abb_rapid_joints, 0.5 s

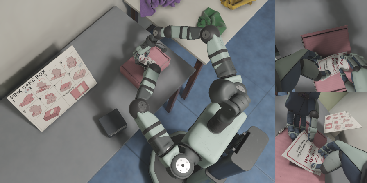R joints 113 33 29 74 1 -36 -83, 597 -213 95, 1 3 -100, 46 89 3, 36, tips 13 15 104, 17 64 105, 4 64 105, -10 64 102. L joints 99 -11 76 69 57 2 112, 533 -180 115, 50 -73 -46, 16 -45 88, 27, tips 13 -19 104, 18 -59 105, 4 -59 105, -10 -59 102. Torso joints 696. Base. Camera 125 465 1585, 22 -31 -93, -78 -62 2
T_ROB_R: MoveAbsJ [113.3,32.7,29.1,74.1,1.4,-35.7,-83.4], vmax, fine, tool0;
T_ROB_R: g_MoveTo 36.4;
T_ROB_R: Set_thumb [13.0,14.7,103.9];
T_ROB_R: Set_index [17.5,63.6,105.1];
T_ROB_R: Set_middle [3.7,63.9,104.9];
T_ROB_R: Set_ring [-10.1,64.1,101.8];
T_ROB_L: MoveAbsJ [98.7,-10.7,75.8,69.3,56.7,2.0,112.1], vmax, fine, tool0;
T_ROB_L: g_MoveTo 26.9;
T_ROB_L: Set_thumb [13.0,-19.5,104.3];
T_ROB_L: Set_index [17.5,-59.1,105.3];
T_ROB_L: Set_middle [3.7,-58.8,105.3];
T_ROB_L: Set_ring [-10.2,-58.8,101.7];
Set_torso [696.4];
Set_base [0.0,0.0,0.0];

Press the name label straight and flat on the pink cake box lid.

T_ROB_R: MoveAbsJ [112.2,32.7,29.2,73.5,1.0,-35.7,-83.5], vmax, fine, tool0;
T_ROB_R: g_MoveTo 22.5;
T_ROB_R: Set_thumb [13.0,24.8,102.9];
T_ROB_R: Set_index [17.5,58.6,104.1];
T_ROB_R: Set_middle [3.7,60.9,104.9];
T_ROB_R: Set_ring [-10.2,64.3,101.8];
T_ROB_L: MoveAbsJ [98.7,-9.9,76.0,70.4,56.8,2.1,112.3], vmax, fine, tool0;
T_ROB_L: g_MoveTo 25.9;
T_ROB_L: Set_thumb [13.0,-20.4,104.3];
T_ROB_L: Set_index [17.3,-58.3,104.9];
T_ROB_L: Set_middle [3.7,-58.9,105.2];
T_ROB_L: Set_ring [-10.2,-58.9,101.7];
Set_base [0.0,-0.1,0.0];
